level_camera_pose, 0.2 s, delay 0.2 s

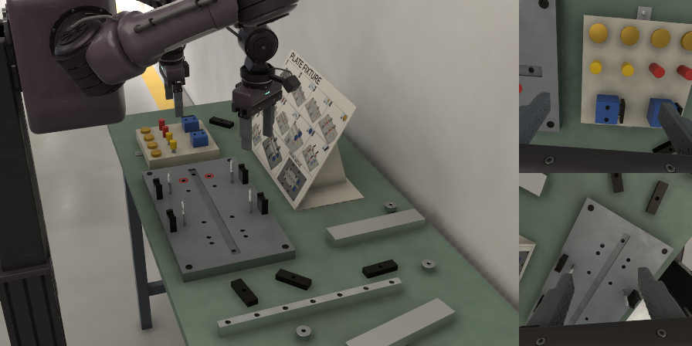R -4 664 1281, 0 100 0, -59 0 -81, 65. L -233 792 1730, 0 100 0, -32 0 95, 110. Base. Camera 963, 0 50 86, 100 0 0
R499666570500600500441500419065 L442698683500600500468500595110 B500500500

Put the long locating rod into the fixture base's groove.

R508681554500600500402500478044 L435699683500600500468500595110
